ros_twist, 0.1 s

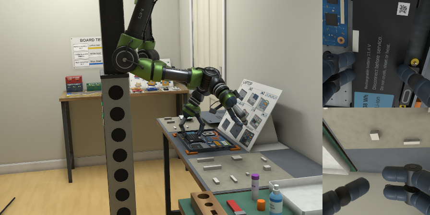R 350 -379 970, 49 -29 -82, 16 96 -24, 13, tips 0 -16 129, 12 15 131, -12 15 130. L 250 37 832, 1 0 -100, -100 0 -1, 50, tips 0 34 146, 12 -33 147, -12 -33 147. Base. Camera -183 -1628 1327, 16 97 -20, 98 -17 -4

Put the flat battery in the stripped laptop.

right_twist: {linear: {x: 0.000, y: 0.000, z: 0.000}, angular: {x: 0.00, y: 0.00, z: 0.00}}
right_gripper: {position: 0.013}
right_thumb: {thumb_x: 0.000, thumb_y: 0.000, thumb_z: 0.000}
right_index: {index_x: 0.000, index_y: 0.000, index_z: 0.000}
right_middle: {middle_x: 0.000, middle_y: 0.000, middle_z: 0.000}
left_twist: {linear: {x: -0.002, y: -0.002, z: 0.009}, angular: {x: 0.00, y: 0.00, z: 0.00}}
left_gripper: {position: 0.053}
left_thumb: {thumb_x: 0.000, thumb_y: 0.000, thumb_z: 0.000}
left_index: {index_x: 0.000, index_y: 0.000, index_z: 0.000}
left_middle: {middle_x: 0.000, middle_y: 0.000, middle_z: 0.000}
cmd_vel: {linear: {x: 0.000, y: 0.000}, angular: {z: 0.00}}
